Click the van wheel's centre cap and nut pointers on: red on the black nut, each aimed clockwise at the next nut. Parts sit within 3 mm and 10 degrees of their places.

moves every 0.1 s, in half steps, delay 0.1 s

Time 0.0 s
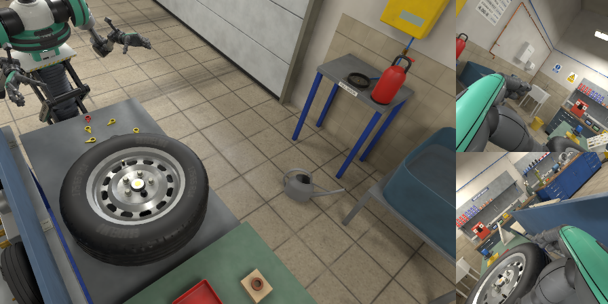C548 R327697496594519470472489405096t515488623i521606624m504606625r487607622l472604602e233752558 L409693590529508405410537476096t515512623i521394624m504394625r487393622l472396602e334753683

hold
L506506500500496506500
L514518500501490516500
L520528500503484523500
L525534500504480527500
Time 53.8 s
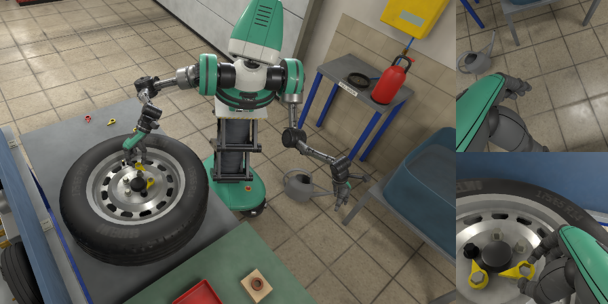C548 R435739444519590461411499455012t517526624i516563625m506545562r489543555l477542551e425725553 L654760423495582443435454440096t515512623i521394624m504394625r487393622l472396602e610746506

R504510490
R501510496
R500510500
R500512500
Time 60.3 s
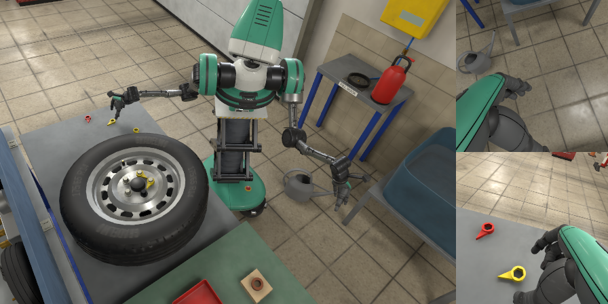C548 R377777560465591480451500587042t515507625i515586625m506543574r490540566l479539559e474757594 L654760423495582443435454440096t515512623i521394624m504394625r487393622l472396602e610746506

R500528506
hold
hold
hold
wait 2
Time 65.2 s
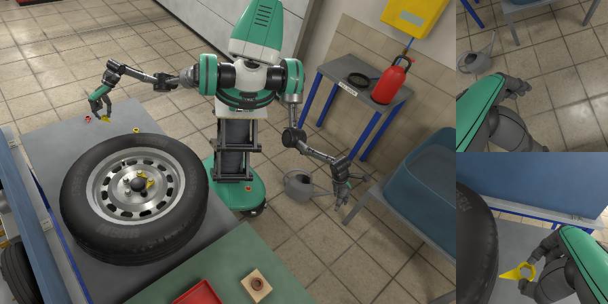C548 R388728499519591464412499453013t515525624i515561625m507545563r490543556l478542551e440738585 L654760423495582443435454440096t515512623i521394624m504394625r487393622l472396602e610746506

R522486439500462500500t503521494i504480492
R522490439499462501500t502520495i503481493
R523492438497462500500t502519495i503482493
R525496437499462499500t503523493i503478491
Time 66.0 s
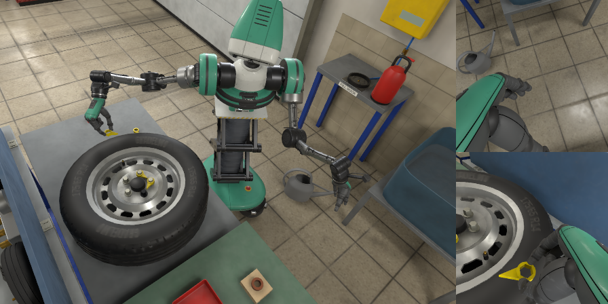C548 R400726473536591480452500412012t516526624i515561625m507545563r490543556l478542551e428728569 L654760423495582443435454440096t515512623i521394624m504394625r487393622l472396602e610746506

R526506429500464500500t505540482i508463479
R527508428500462500500
R529508424497462500500
R530512422497462500500
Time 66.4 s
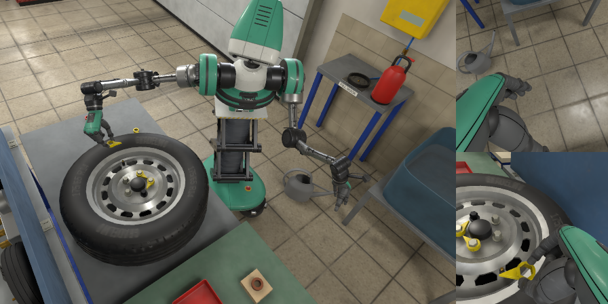C548 R406727458541591491479500402012t516526624i515561625m507545563r490543556l478542551e423718558 L654760423495582443435454440096t515512623i521394624m504394625r487393622l472396602e610746506

R532516421499462499500
R530518420499464499500
R526524421499468501500
R523530424499472501500
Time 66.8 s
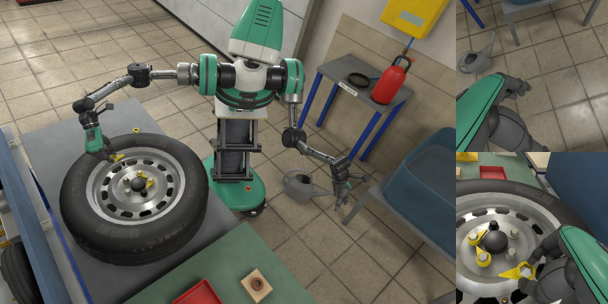C548 R413731442542591503507500400012t516526624i515561625m507545563r490543556l478542551e422700543 L654760423495582443435454440096t515512623i521394624m504394625r487393622l472396602e610746506

R520536438497484500500
R516536456
R507524479
hold
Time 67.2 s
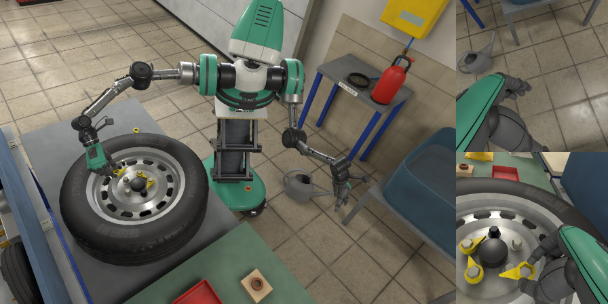C548 R417738431542591507518499402012t516526624i515561625m507545563r490543556l478542551e428688525 L654760423495582443435454440096t515512623i521394624m504394625r487393622l472396602e610746506

Rt503536485i507465481
Rt502529490i505472487m500501499r499501499l500500499
R503502500t501521494i504479492m500501498
R520506500499500501500t501518495i502482493m500500499
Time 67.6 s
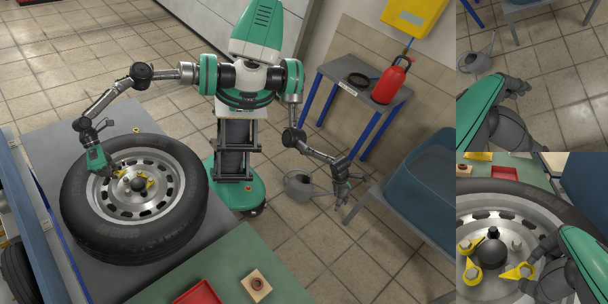C548 R417738430542591506517499401012t515526624i517561625m507545562r490543555l478542550e428689524 L654760423495582443435454440096t515512623i521394624m504394625r487393622l472396602e610746506

R537510503t502518495
R534512503499502501500t503519495m500500501l501500501
R524514502
R513512502
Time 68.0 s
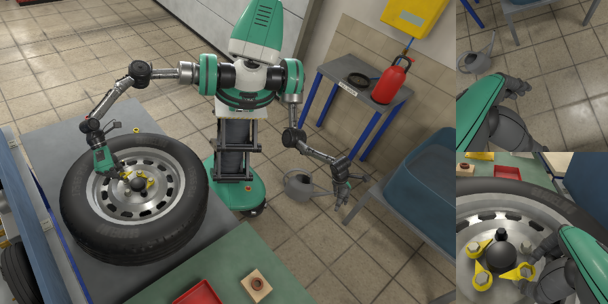C548 R423741431541591505516498401013t515525624i515561625m507545562r489544555l478542550e426690529 L654760423495582443435454440096t515512623i521394624m504394625r487393622l472396602e610746506

R503510500
R500512500
R500514500
R501518501
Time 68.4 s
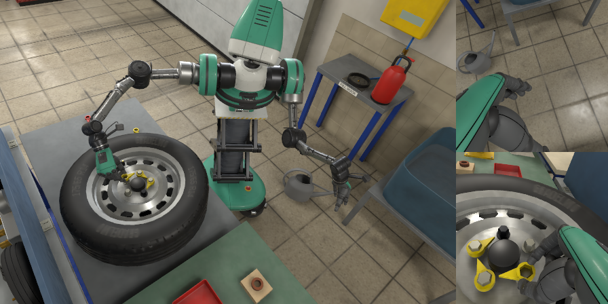C548 R424743431541591505516498401013t516525624i515561625m507546562r489544555l478542551e426690530 L654760423495582443435454440096t515512623i521394624m504394625r487393622l472396602e610746506

R500522503t502521494i504480492r500499500
R499518501t502525492i504475490
R499512501t503529490i505472487
Rt503532488i502468484
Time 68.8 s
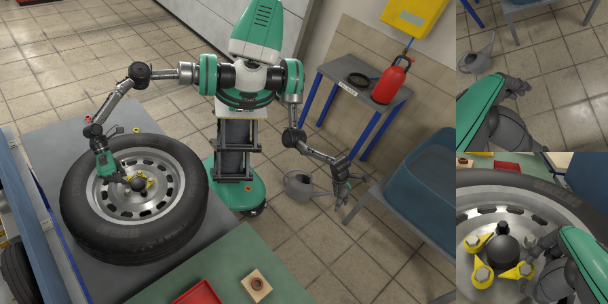C548 R423747430541591505516498401012t518526624i524562626m507546562r490543556l478542551e426691529 L654760423495582443435454440096t515512623i521394624m504394625r487393622l472396602e610746506

Rt501535485i499464480
Rt503538483i505461478
Ri508462478
R499504501
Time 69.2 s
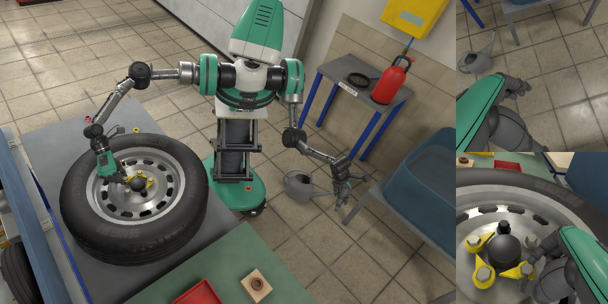C548 R424747431541591505516498401012t516527624i515562625m507546562r490543556l478542551e426691529 L654760423495582443435454440096t515512623i521394624m504394625r487393622l472396602e610746506

R500514500
R500526500
R499534501
R499540501501500501500t503539482i508463479
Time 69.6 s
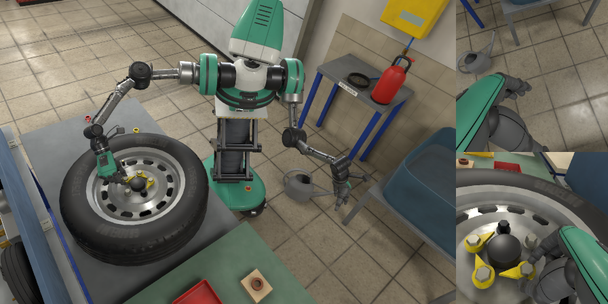C548 R424748430541591504516497401012t517526624i516561625m507546562r490543556l478542551e426691528 L654760424495582443435454440096t515512623i521394624m504394625r487393622l472396602e610746506

R499540501
R499534504
R499522504
R499508501
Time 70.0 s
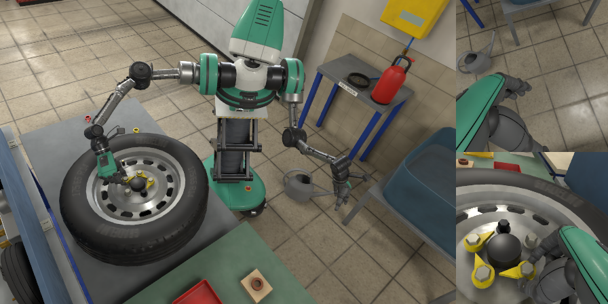C548 R424748430541591504516497401012t517526624i516561624m507546562r490543556l478542551e426692528 L654760424495582443435454440096t515512623i521394624m504394625r487393622l472396602e610746506

R499500501
R500494503
R500492503
hold
